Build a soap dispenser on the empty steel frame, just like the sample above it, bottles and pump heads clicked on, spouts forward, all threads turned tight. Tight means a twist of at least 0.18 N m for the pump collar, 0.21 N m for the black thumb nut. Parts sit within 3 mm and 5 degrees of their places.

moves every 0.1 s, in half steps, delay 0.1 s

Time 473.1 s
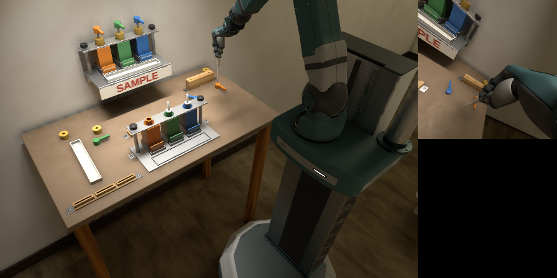C543 R513657547499600501456498590000t515540624i522548625m504555626e560548462

R500508496
R499504498t501509497
hold
Rt501505498i499498499m500496498
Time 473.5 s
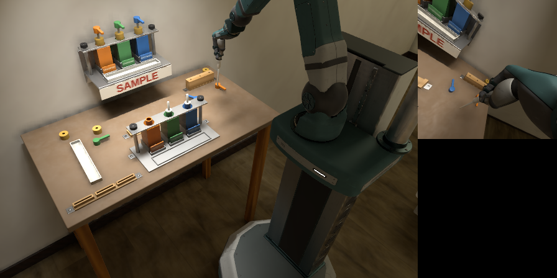C543 R513658545499600501456499590000t515540624i522549625m504556626e560548462

Rt501507498i499497499
Rt501509497i499496498 B506500500
Rm501495498 B515500500
B527500500
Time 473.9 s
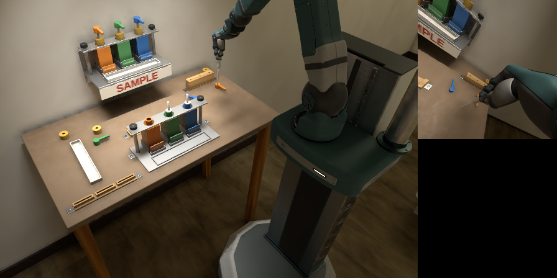C543 R513658545499600500456499590000t515540624i521548625m503556626e559548461

B537500500
B546500500
B554500500
B560500501
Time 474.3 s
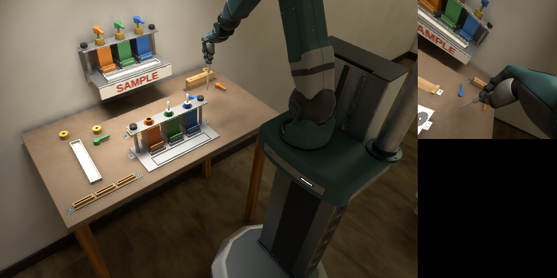C543 R501658536499600500456499590000t515540624i521549624m504556626e547548452

B564500501
B567500500
B566500500
B565500500
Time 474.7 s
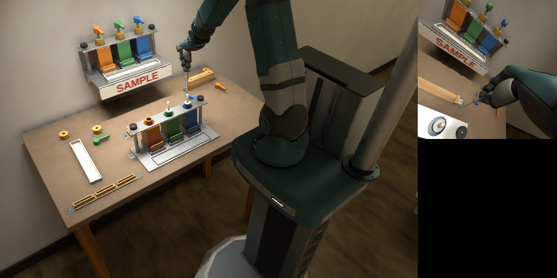C543 R479658519499600500456499590000t515540624i521549624m504556626e525548435

B562500500
B557500500
B549500501
B541500501
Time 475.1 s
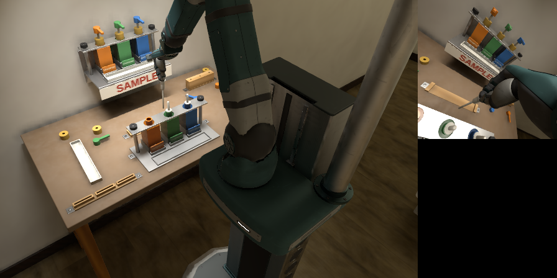C543 R457658503499600501456499590000t515540624i521549624m504556626e504548419

B531500500
B521500500
B510500500
hold
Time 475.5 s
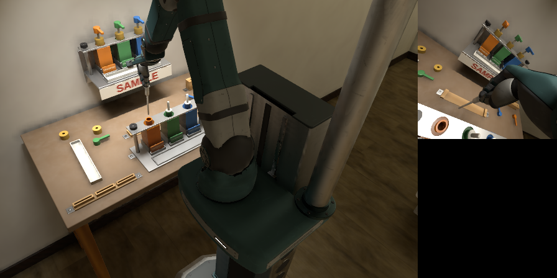C543 R446658494499600501456499590000t515540624i521549624m504556626e493548411

hold
hold
hold
hold
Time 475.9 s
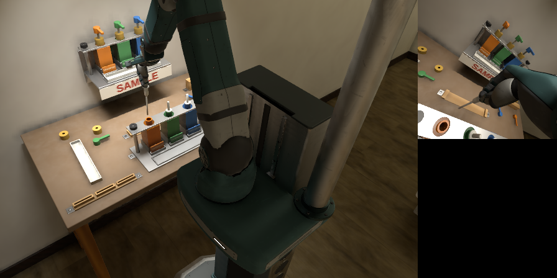C543 R446658494499600500456499590000t515540624i521549624m504556626e492548410

hold
R501476494
R502452485500498500500
R506446461502496499500
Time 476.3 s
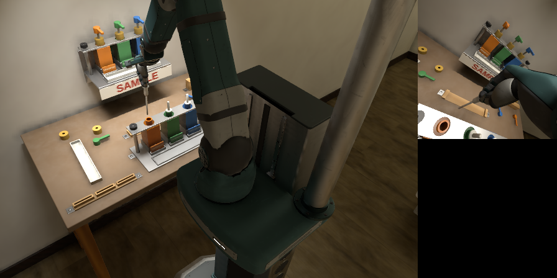C543 R446657493499600500456499590000t515540624i521549624m504556626e493547409

R509452440502494499500
R511468431502492499500i499495498
R510484434502492499500t501510497i499494498m500494497
R506502451t502512496i499493498
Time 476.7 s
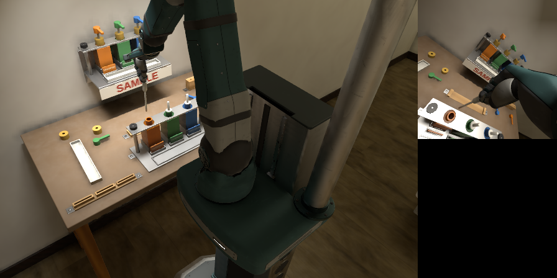C543 R448647482499600502452498588000t515540624i521549624m504556626e499541396

R504512473500496500500t502510497i500494498
R501516490t501509497i500495498
R498514497t501508497m501495498
R499508498t501509497
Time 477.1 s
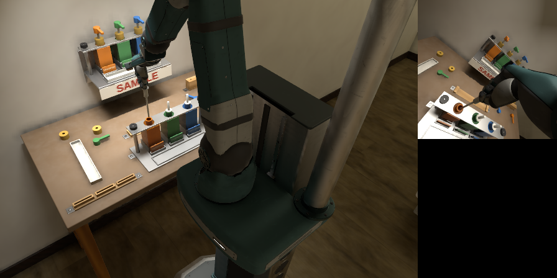C543 R449648475500600503449497586000t515540624i521548625m503555626e500540392

R500504500
hold
hold
hold
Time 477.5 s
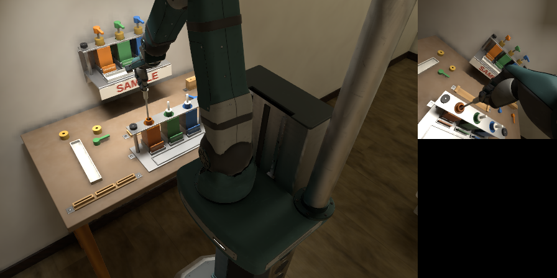C543 R449650475500600503449497586000t515540624i522549625m504556626e500540393

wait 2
R499502498504498500500
R499504498507494500500
R500504496509494499500
R499502498507494500500
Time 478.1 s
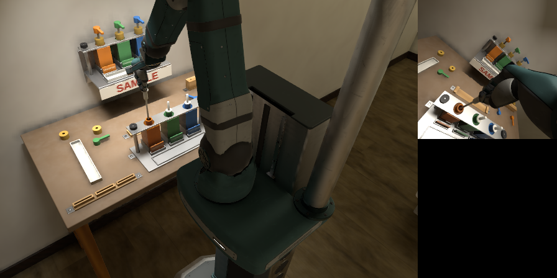C543 R449650475500600506447494585000t515540624i522549625m504556626e500540393

R499502498506496501500
R499504498504498500500
R500516500
R500530500
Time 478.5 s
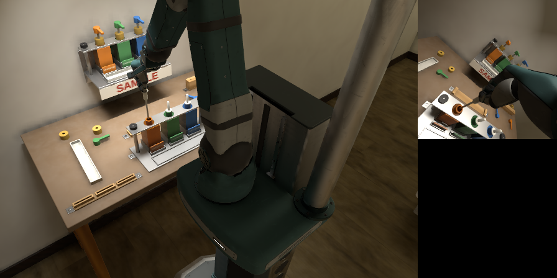C543 R448651475499599510445491583000t515540624i522549625m504556626e500540392

R500546500500500500500
R500556500
R500564500
R500566500
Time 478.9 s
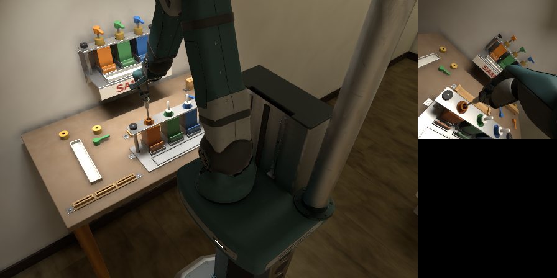C543 R448662475500599510445491583000t515540624i522549625m504556626e496542399

R500556500
R499542498
R501532497
R500526500
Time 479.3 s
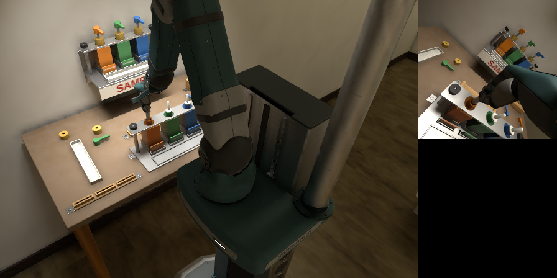C543 R448673475499599510445491583000t515540624i522549625m504556626e491547408

R500528500
R500528500
R500526500
R500518500
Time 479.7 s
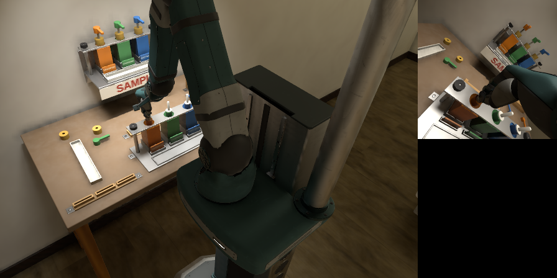C543 R448679475499599510445491583000t515540624i522549625m504556626e488550412

R500510500
hold
hold
hold
Rt501504499i499498499m500497499
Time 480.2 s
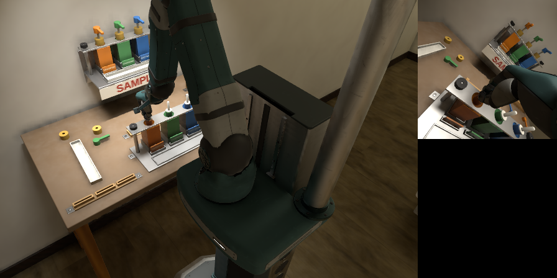C543 R448681475499599510445491583000t515540624i522549625m504556626e487552414

R500502500t501500500i500499500m500499500
Rt499497500i500503500m500502500
R500496500t499495500i501505500m500504500
R500468500t500490500i501514501m500510499
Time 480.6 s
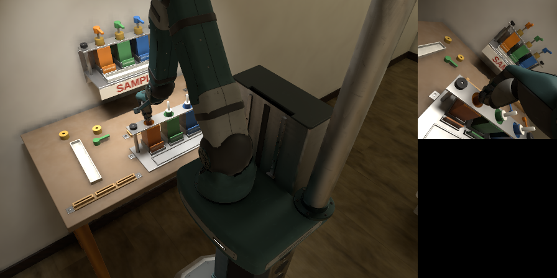C543 R448681475499599510445491583000t514538624i521549625m504557626e487552414

R494440502t501479500i501529501m501524499
R476428511500496500500t501476500i500533499m501529497
R452438521497494499500i499522499m500517499
R430476531497492499500i499509500m500505500
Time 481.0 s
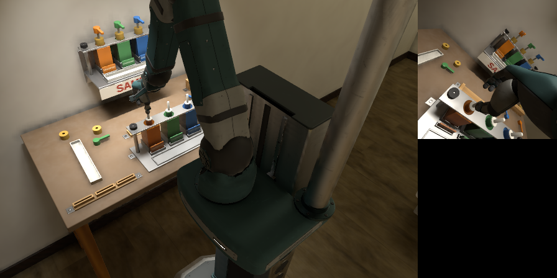C543 R445669476499599510443491582050t515517625i522579625m505583625e491547407

R414518533497490499500t500496500m500498501
R411542531496490500500
R408550528496490500500m500499500
R410552522498490501500
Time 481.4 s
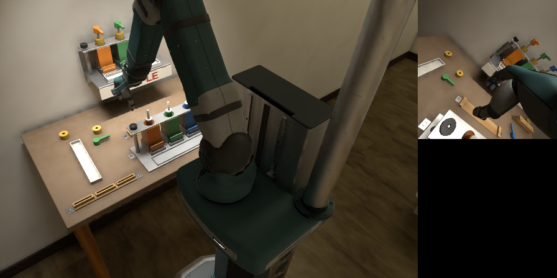C543 R427673484500600507438494578058t515510624i521584625m504584625e483552413

R410550519498490501500
R408550516498492501500
R407552514498492501500
R407552510498490501500
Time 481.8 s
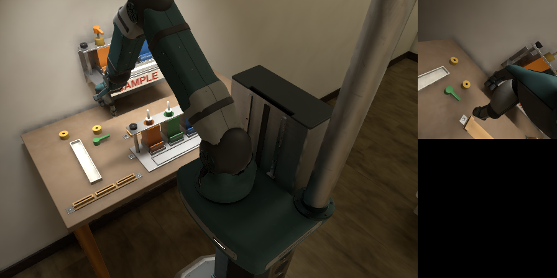C543 R408684488499600504432496574058t515510624i521584626m504584625e471565421

R404550507498490501500
R405548504498492501500
R407550503498492501500
R405550499498490501500
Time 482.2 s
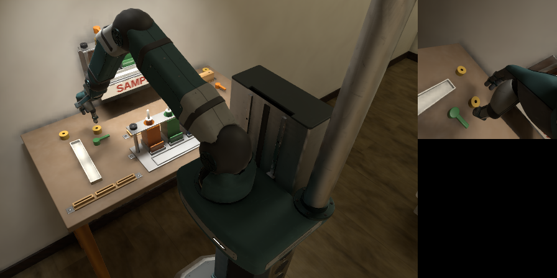C543 R388694490500600502428498569058t515510624i521584626m504584625e459580425

R405548497498490501500
R409546494498492501500
R415544493498492501500
R434536493
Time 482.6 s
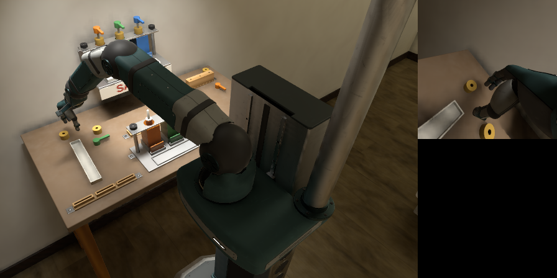C543 R368704489501600500423500564058t515510624i521584626m504584625e449599426

R452528492501496502500
R473522496
R486516497
R494510499
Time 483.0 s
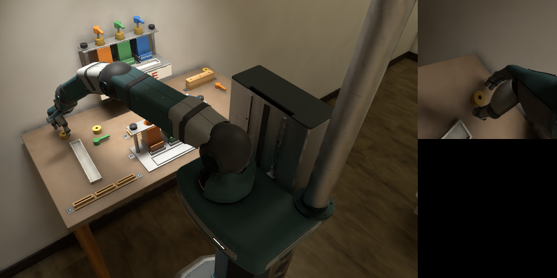C543 R360710488500600500421500562058t515510624i521584626m504584625e445613426

R499506498500500500500
hold
hold
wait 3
R500514500t500505500i500495500m500495500
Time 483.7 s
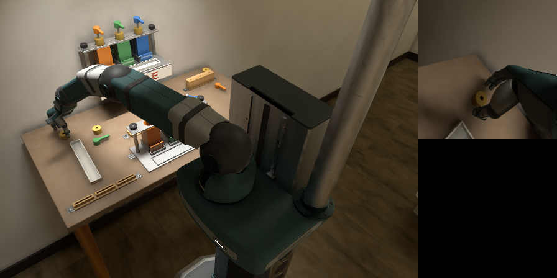C543 R359711488500600500421500562058t515510624i521584626m504584625e444615425

R500526500
R500526500t500505500i500495500m500495500
R500518500t500504500i500495500m500495500
R500508500t500504500i500495500m500495500
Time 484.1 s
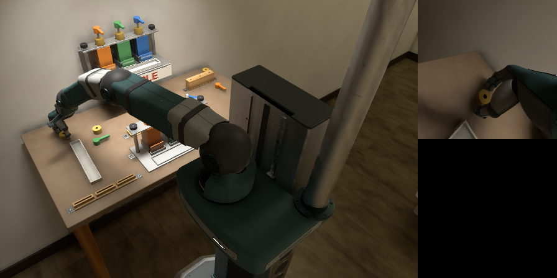C543 R359715488500600500421500562049t515515624i521579626m504579625e444619426

Rt500504500i500495500m500495500
Rt500504500i500494500m500495500
R500500500t500504500i500494500m500495500
Rt500504500i500494500m500495500
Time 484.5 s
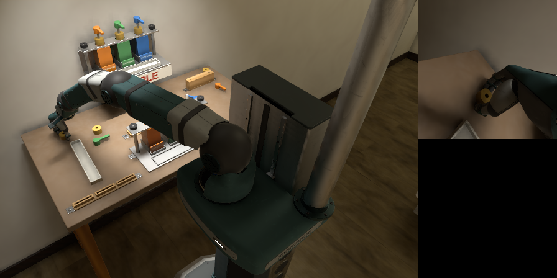C543 R359716488500600500421500562039t515519624i521573626m504573625e444620426

Rt500504500i500494500m500495500
Rt500505500i500494500m500495500
Rt499500500i500499500m500495500
Rt500503499i500497499m500500499
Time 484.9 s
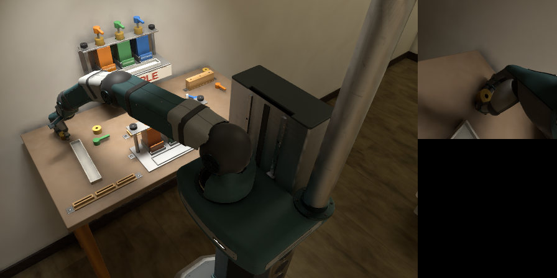C543 R359716488500600500421500562030t515522625i521567626m504567625e444620426

Rt500508498i499495498m500499499
Rt501513497i499493498m500499499
Rm500497499
R502494499i500493498
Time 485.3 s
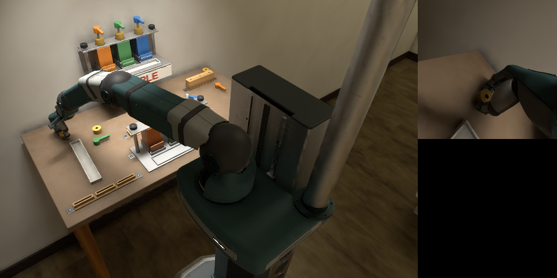C543 R359716488500600500421500562029t515523624i521566625m504567625e444620426

R510472489i500492498
R517446475500498500500
R533432455
R547432439500496500500
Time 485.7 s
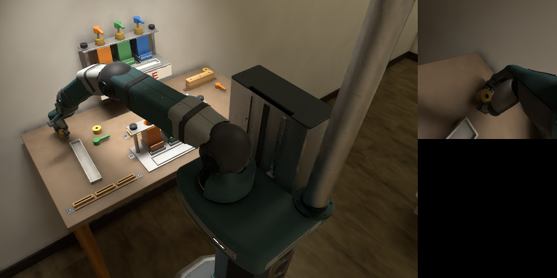C543 R361711486500600500421500561028t515523624i521566625m504567625e445611425

R554434432
R554434432499496498500
R554434432
R555434434499496498500
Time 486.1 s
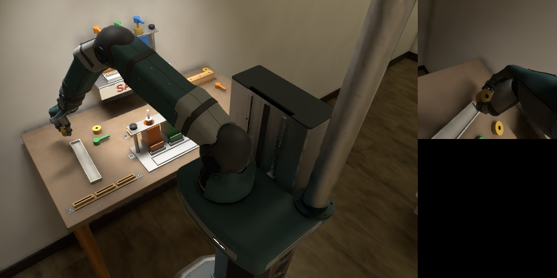C543 R372696472499600501420499559028t515523624i521566625m504567625e450585418

R557434433
R558434435499496498500
R557434437
R557432437498496497500
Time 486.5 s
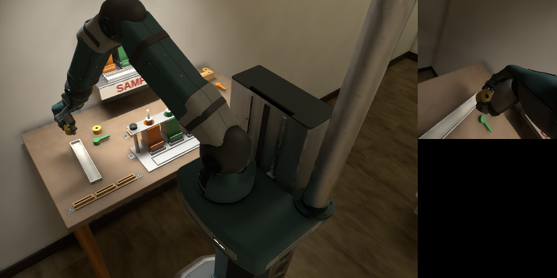C543 R384682458499600501418499557028t515523624i521566625m504567625e459565409

R556434438
R554438444499498498500
R545450455499498498500
R533466467499498498500
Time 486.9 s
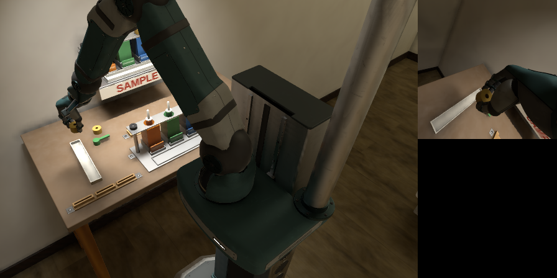C543 R396668445499600501417499555028t515523624i521566625m504567625e473551399

R520486480
R510500489
R501504494
R499502498
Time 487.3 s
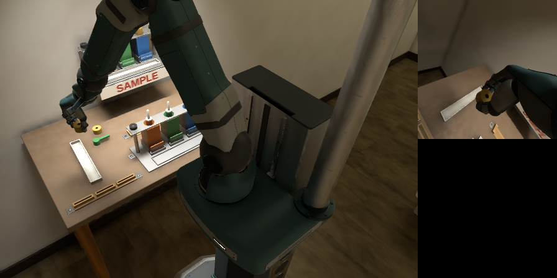C543 R402664440500600500416500555028t515523624i521566625m504567625e478547395

hold
hold
B497500500
B488500500
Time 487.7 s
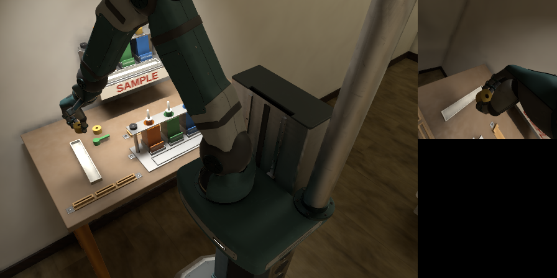C543 R401664440500600500416500555028t515523624i521566625m504567625e478547395

B475500500
Rt502511498m500496499 B461500500
B451500500
B443500501
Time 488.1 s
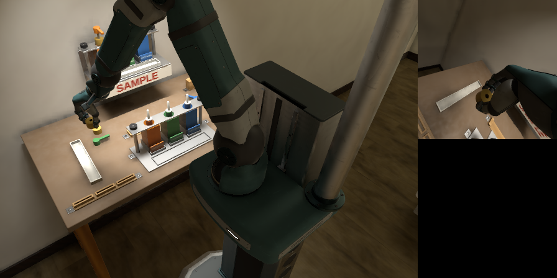C543 R411664448500600500416500555028t515523624i521566625m504567625e486547401

B439500501
B437500501
B439500500
B444500500
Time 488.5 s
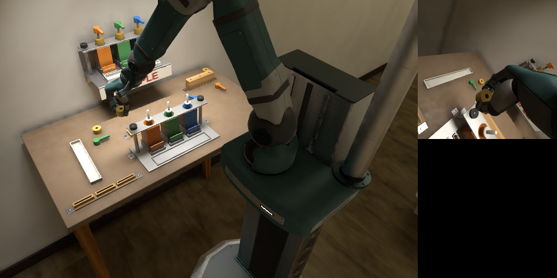C543 R432664463500600500416500554028t516523624i521566625m504566625e506547416

B452500500
B462500501
B474500500
B488500500
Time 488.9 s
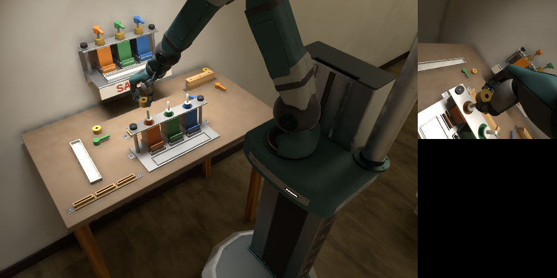C543 R448664475500600500416500554028t516523624i521566625m504566625e523547429

hold
hold
hold
hold
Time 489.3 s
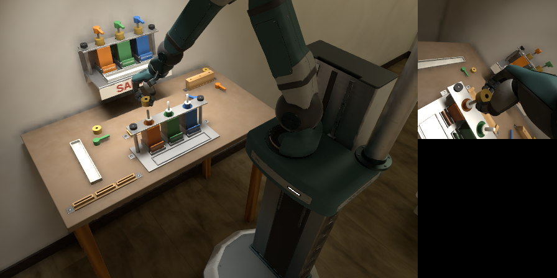C543 R448664476500600500416500554028t516523624i521566625m504566625e525547431

hold
hold
hold
hold
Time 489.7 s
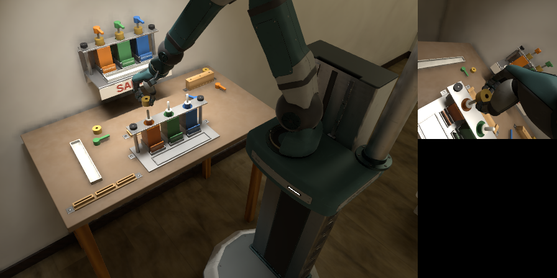C543 R449664476500600500416500554028t516523624i521566625m504566625e525547431

R500516500
R497530499501498502500
R497528499
R499518498
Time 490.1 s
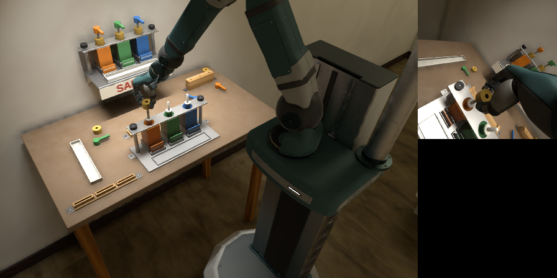C543 R448668476500600501416499554028t516523624i521566625m504566625e523548432

R502508499500500500500
R500504500
hold
hold
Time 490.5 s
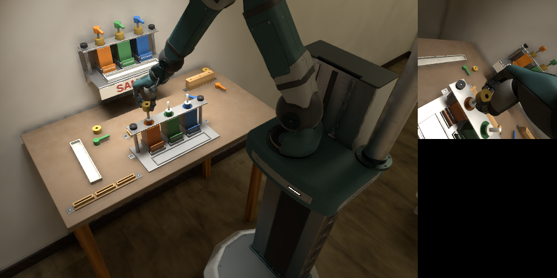C543 R448670476499600501416499554028t516523624i521566625m504566625e522549433

hold
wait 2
R500520500
R502538499
R500538500
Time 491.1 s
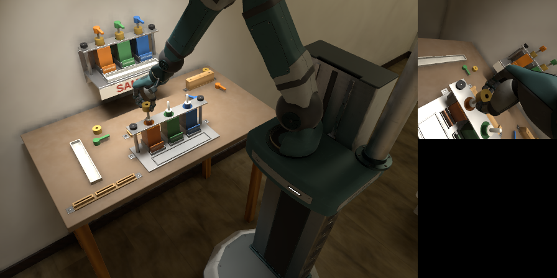C543 R448671476499600501416499554028t516523624i521566625m504566625e521550434

R500528500
R502526499
R500528500
R500526500
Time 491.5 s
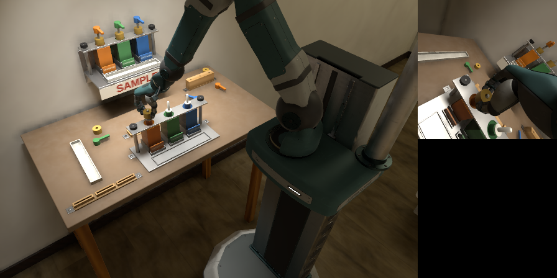C543 R448678476499600501416499554028t516523624i521566625m504566625e517553436

R500520500
hold
R500504500
hold
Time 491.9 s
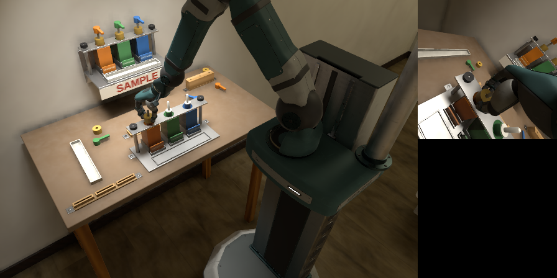C543 R448683476499600501416499554028t516523624i521566625m504567625e514556438

hold
R500500500t500508499i499494499m500497499
R498498501t500503500i500498500m500499500
R492500505t500499500i500501500m500501500
R483504514t500497500i500503500m500503500
R477506520499502498500t500496500i500506500m500506500
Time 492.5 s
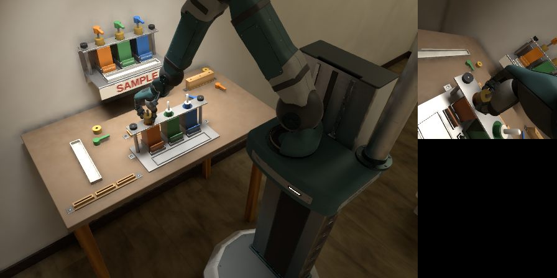C543 R447683477499600501416499554031t515521625i521566626m504567625e514556438

R473506517t500486499i500518500m500517500
R465506501500496500500t499483499i500522500m500521500
R455504486501492502500t499487499
R455502496t500492499
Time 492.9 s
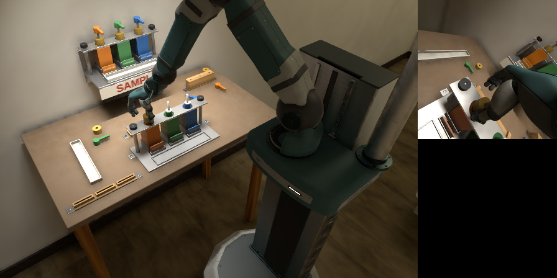C543 R441684478500600500415501553072t515499624i521586626m504586625e511559439

R462500515t500498500
R479500535500504500500t499504501m500501500
R498500549500508500500t497507501
R522500545501508502500t491510501
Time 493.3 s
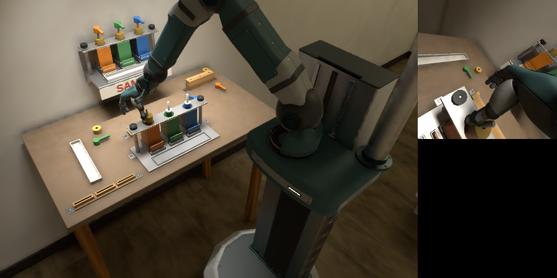C543 R435684482500600500415501553082t525493623i521591626m504590625e507562441

R539502532500508500500t489506500
R549504502t486498499
R543504475t489491499
R521500458503494501500t494493499
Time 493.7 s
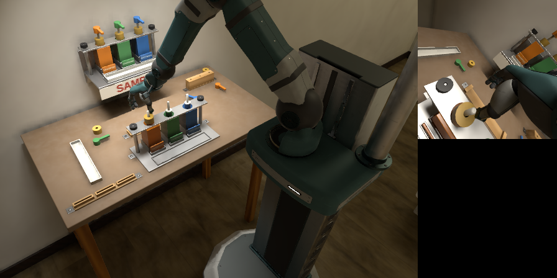C543 R442684487500600499419500558069t513506624i521591626m504591625e510561443

R499502453500490500500t498495499
R478502457500490500500t502497500
R461500468500490500500t504499500
R454500491t507502501
